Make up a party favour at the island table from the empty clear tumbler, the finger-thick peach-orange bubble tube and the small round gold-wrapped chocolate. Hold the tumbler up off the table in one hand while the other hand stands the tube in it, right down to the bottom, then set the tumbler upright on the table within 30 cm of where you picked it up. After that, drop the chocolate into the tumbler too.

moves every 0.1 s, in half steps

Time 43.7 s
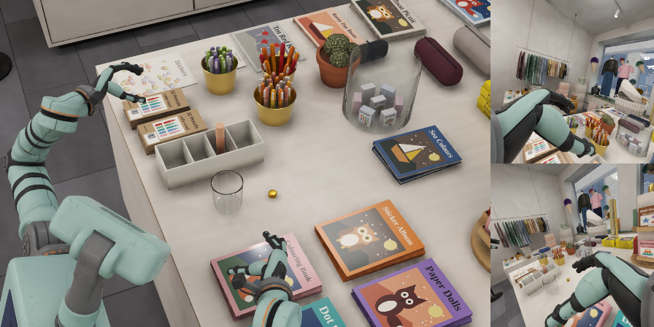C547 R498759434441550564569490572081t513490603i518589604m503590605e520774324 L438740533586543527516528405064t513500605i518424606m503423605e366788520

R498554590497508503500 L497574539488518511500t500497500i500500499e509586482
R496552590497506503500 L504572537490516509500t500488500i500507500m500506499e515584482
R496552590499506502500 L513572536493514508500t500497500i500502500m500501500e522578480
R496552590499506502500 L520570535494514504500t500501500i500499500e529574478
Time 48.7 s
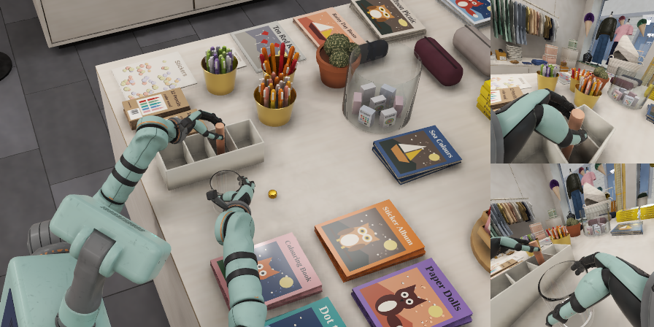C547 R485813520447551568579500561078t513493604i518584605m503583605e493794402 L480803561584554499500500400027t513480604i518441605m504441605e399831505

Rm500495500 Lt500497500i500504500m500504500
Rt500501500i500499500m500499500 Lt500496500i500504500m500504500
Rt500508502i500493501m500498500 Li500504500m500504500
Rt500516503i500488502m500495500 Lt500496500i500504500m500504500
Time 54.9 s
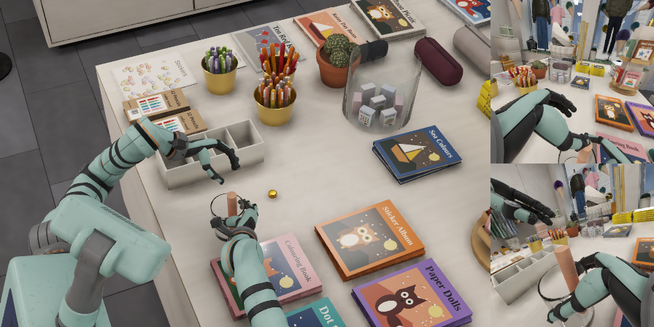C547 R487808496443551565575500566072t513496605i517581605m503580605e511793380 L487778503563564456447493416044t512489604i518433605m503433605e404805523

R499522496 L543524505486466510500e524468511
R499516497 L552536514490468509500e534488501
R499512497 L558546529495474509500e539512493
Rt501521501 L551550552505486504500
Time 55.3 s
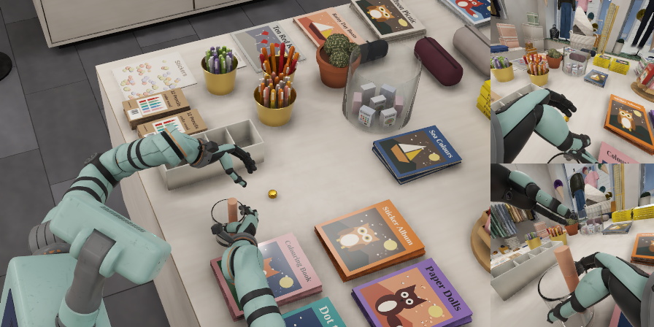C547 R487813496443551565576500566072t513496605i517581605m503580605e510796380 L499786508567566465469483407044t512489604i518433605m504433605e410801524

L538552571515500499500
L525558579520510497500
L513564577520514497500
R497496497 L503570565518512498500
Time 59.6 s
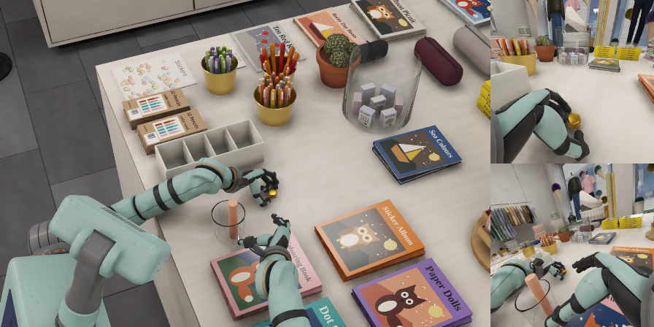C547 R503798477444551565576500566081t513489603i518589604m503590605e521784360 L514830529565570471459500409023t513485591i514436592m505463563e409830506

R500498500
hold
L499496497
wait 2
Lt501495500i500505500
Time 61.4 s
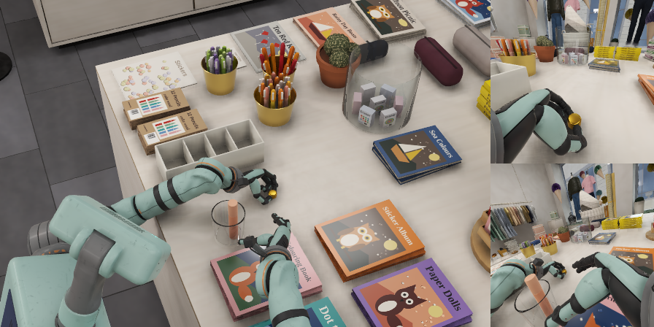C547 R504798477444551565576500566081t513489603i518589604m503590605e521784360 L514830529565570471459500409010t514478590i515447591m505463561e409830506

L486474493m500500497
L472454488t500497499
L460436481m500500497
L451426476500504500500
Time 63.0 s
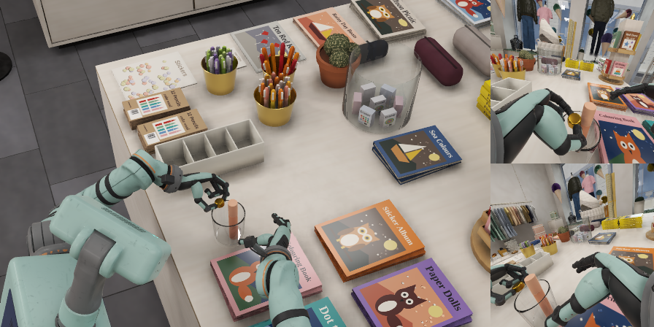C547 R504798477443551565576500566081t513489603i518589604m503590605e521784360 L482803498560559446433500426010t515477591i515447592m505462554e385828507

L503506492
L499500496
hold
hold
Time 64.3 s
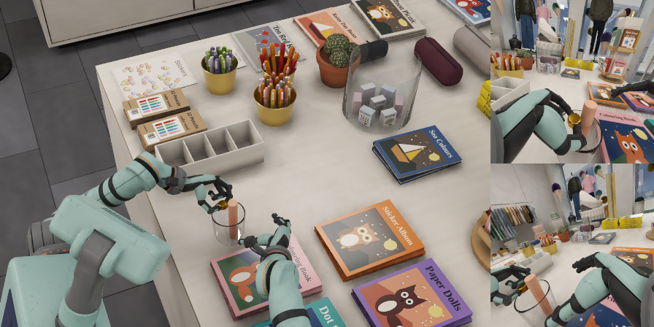C547 R504798477443551565576500566081t513489603i518589604m503590605e521784360 L484804499559560446433500426010t515477591i515447592m505462554e386828507

Lt500499500i500501500
L496494499500498500500t500501500i500499500
Lt500502500
L498496499500498500500t500503500i500498499
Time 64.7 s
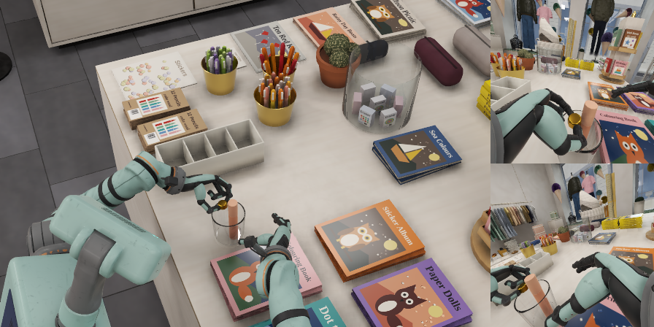C547 R504798477443551565576500566081t513489603i518589604m503590605e521784360 L483804499560560447434500425012t515478591i515446592m505462554e386828507

L496494499t500503500i500497500
L487482506t499505500i499493500m500500501
L479470516t498510500i498489499m500501504
L467456527i498489499m500500505
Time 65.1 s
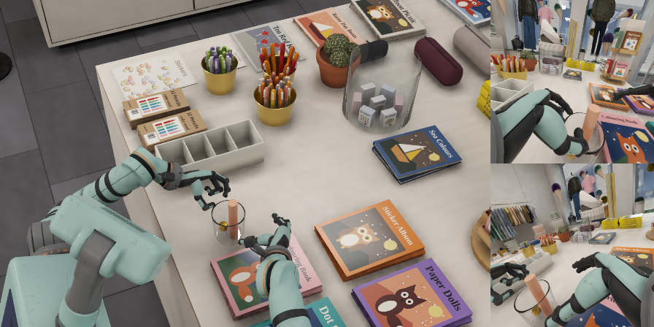C547 R504798477443551565576500566081t513489603i518589604m503590605e521784360 L481801501560560447434500425020t514484591i514439592m505463556e384825509

L458444534m500500505e479466522
L454436539500502500500m500500504e479462522
L454436539m500501503e477458522
L458442534501502498500e481464517
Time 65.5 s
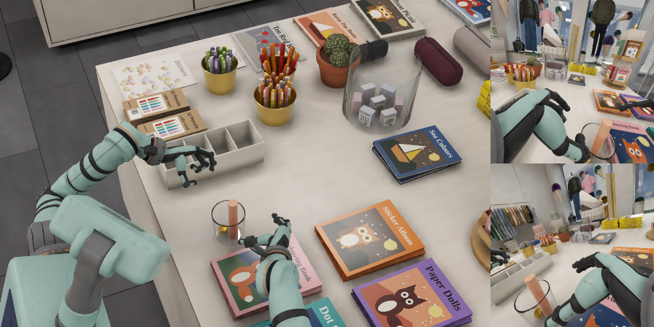C547 R504798477443551565576500566081t513489603i518589604m503590605e521784360 L472788510560560447434500425030t513490591i513432591m505463561e378816514

L467456527e487474512
L483474513e497484508
hold
hold
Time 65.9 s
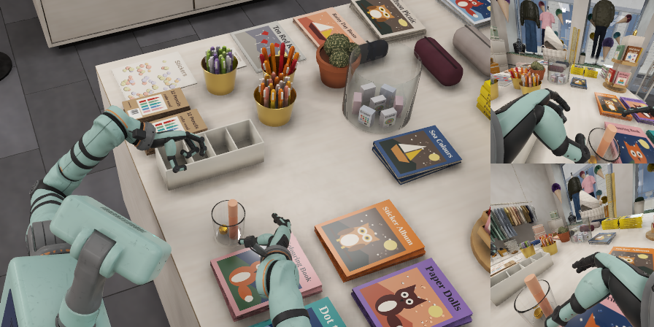C547 R504798477444551565576500566081t513489603i518589604m503590605e521784360 L467783514560559446433500426030t513490591i513432591m505464562e376813515

hold
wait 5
L498496499
hold
hold
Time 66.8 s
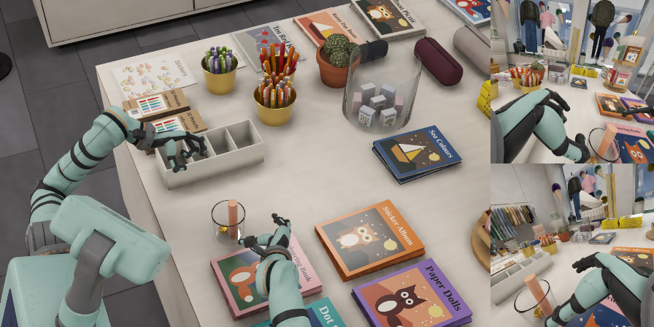C547 R504798477443551565576500566081t513489603i518589604m503590605e521784360 L467783514560559446433500426030t513490591i513432591m505464562e376813515

hold
hold
hold
hold
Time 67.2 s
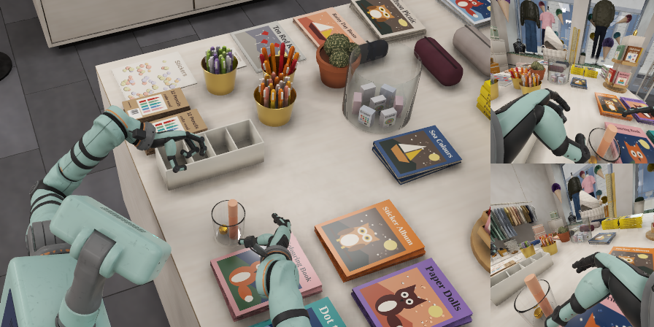C547 R504798477444551565576500566081t513489603i518589604m503590605e521784360 L467783514560559446433500426030t513490591i513432591m505464562e376813515

done
